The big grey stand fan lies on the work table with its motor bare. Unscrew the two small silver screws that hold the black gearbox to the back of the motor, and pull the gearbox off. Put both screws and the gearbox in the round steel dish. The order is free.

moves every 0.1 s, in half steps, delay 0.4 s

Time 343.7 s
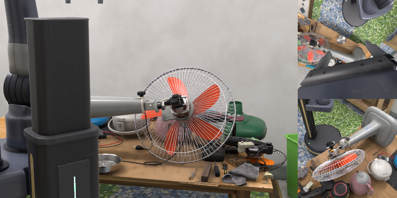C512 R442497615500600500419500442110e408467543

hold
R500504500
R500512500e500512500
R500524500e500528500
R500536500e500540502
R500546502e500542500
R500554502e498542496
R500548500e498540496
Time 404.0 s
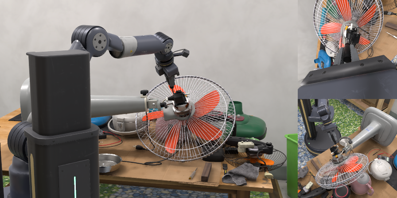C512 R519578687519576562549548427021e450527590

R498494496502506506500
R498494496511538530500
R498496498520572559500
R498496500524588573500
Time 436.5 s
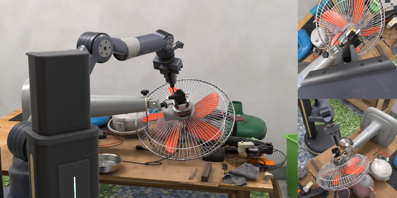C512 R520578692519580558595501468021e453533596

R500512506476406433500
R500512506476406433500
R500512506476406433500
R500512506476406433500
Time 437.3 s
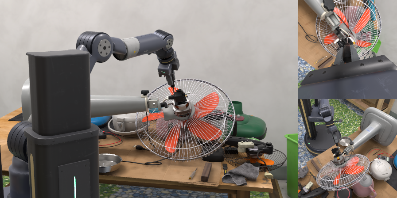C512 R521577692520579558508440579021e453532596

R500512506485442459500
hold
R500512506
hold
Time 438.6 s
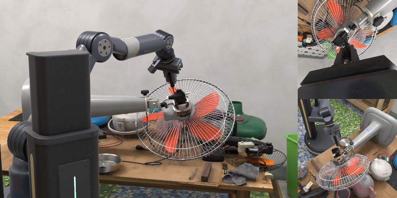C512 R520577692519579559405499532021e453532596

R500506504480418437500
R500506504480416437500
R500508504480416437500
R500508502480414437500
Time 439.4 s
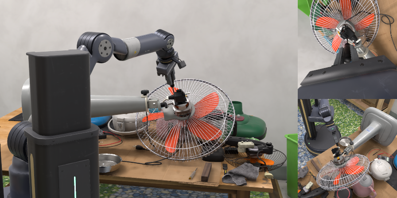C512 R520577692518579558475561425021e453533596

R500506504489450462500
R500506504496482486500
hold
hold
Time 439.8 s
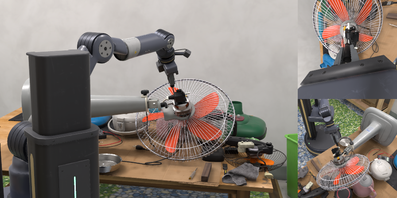C512 R520577692518580558548544424021e453533596

R500502502
R498498498502506504500
R498496498509538528500
R500496500518574555500
R500498500522590565500
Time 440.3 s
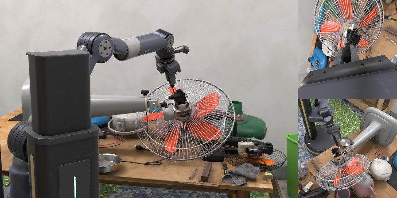C512 R520577692518580558556540427021e453533596

R498498498522592567500
R498496498522594567500
R500496500524596571500
R500498500524596571500
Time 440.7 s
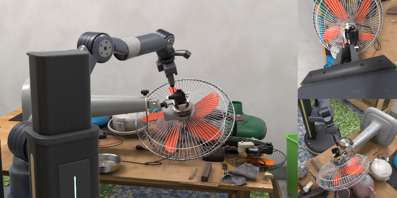C512 R520577692518579558502559419021e453532596

R500498498522596571500
R500498498522594567500
R500498498522594569500
R498498498524596571500
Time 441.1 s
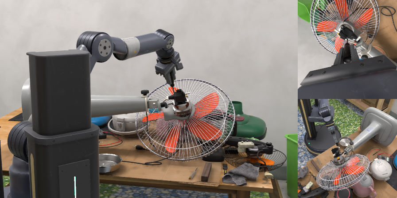C512 R520577692518579559425550457021e453532596

R500498498524596569500
R498498500522594569500
R498498500524594571500
R498500498524596569500
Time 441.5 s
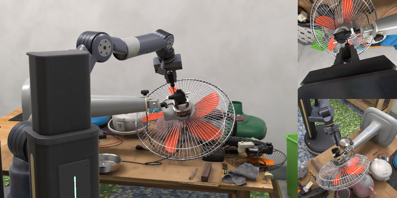C512 R521577692519579559404504526021e453532595

R498500496522594569500
R498498498522594569500
R500498498524596569500
R498498500524596569500
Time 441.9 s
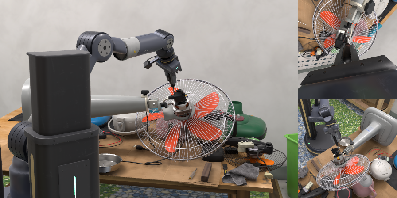C512 R521577692520579558455455577021e453532596

R498498498524594569500
R498500498522594569500
R498498498522594569500
R496498500522594567500
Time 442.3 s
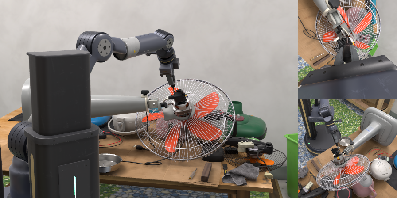C512 R521577692520579558540440569021e453532596

R496498500524594569500
R496498500524596569500
R498498498522590565500
R498498498513556540500
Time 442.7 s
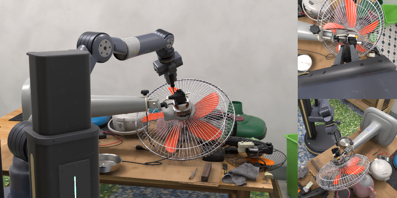C512 R520577692519580557595470511021e453532596

hold
hold
R498498500502500500500
hold
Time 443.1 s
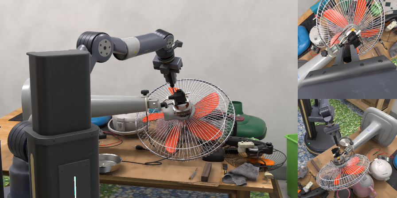C512 R520577692518580557587514453021e453532596

R498498498500500500500
hold
hold
R500502502
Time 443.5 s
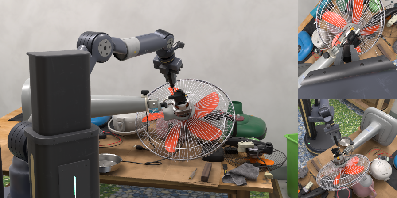C512 R520577692518580558586515452021e453532596

R500508504498494496500
R500508502491462472500
R500508502482424445500
R500506502478408433500
R500506502476406431500
R500506502476404429500
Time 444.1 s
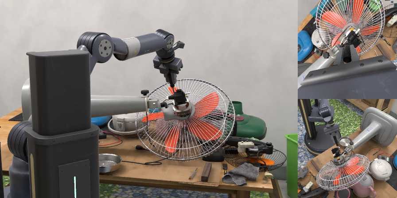C512 R520578692518580558589511456021e453532596

R502506502476404429500
R502506504476402429500
R502506504476404429500
R500506504476406429500
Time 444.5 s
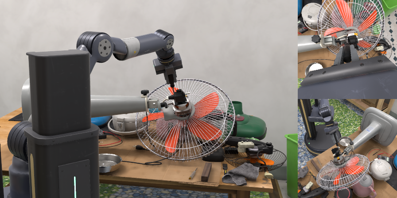C512 R520578692519580557590463521021e453532596

R500506504476404429500
R500506504476406431500
R500506504478406431500
R500506504478406429500
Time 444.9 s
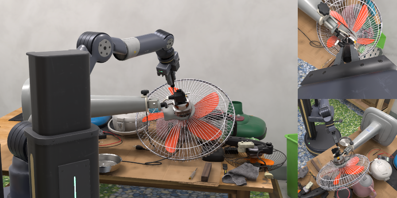C512 R520577692519579558525439575021e453532596

R500506504476404429500
R500506504476402429500
R500506504478406431500
R500506504476404429500
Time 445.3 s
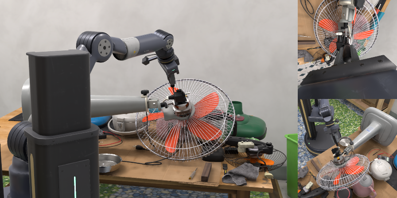C512 R520577692519579559442461572021e453532596

R500506504476406429500
R500506504476402427500
R500508504478404429500
R500508504478404429500
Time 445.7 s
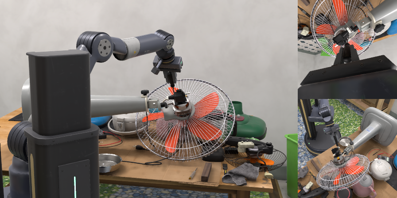C512 R520577692519579559402512515021e453532596

R500508504478404429500
R500506504478406429500
R500508504478404429500
R500508502476404429500
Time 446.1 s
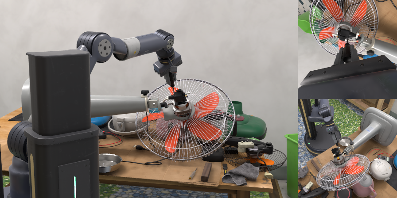C512 R520577692518579559436555446021e453532596

R500508502478410433500
R500508504485442457500
R500506504494480486500
hold
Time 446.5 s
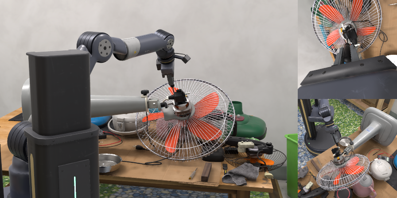C512 R520577692518579558517556419021e453532596

hold
R500502500
R498498498502506504500
R498496498509540528500
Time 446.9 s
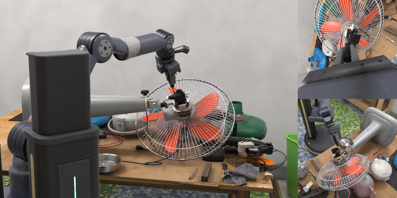C512 R520577692518580558556540428021e453533596

R498496500518574555500
R500498500522592567500
R500498498522594569500
R498496498522594569500
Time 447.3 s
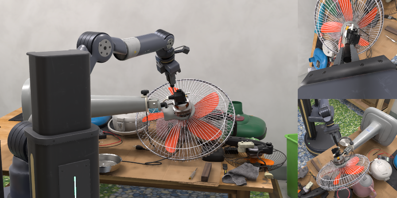C512 R520577692518580558544546423021e453532596

R500496498522594569500
R500498500524596569500
R500498500524596569500
R498498498522594569500
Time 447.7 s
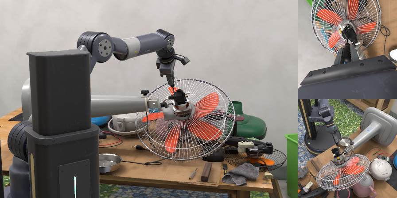C512 R520577692518579558460560431021e453532596

R500498498522594569500
R500498498522594569500
R498498498524596569500
R498498498524596571500
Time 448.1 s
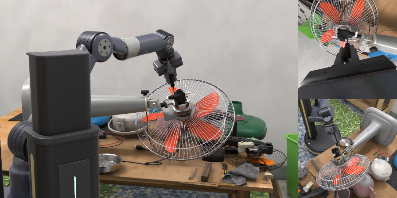C512 R520577692519579559405530490021e453532595

R498498498524594569500
R500498498524594569500
R498498498524596569500
R498498498522594569500
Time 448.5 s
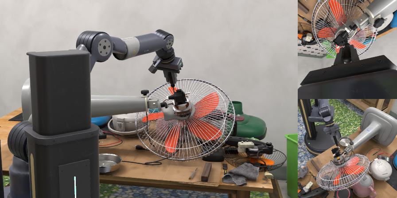C512 R521577692519579558421477557021e453532595

R498498500522594569500
R498500500524594569500
R498500498524594569500
R498498498524596571500
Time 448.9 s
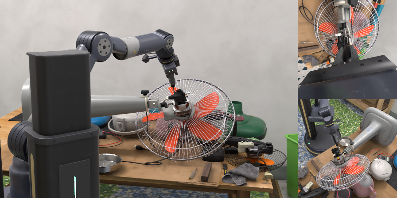C512 R521577692520579558497442581021e452532595

R498498498522596571500
R496498500522596569500
R496498500522594567500
R496498500524596569500
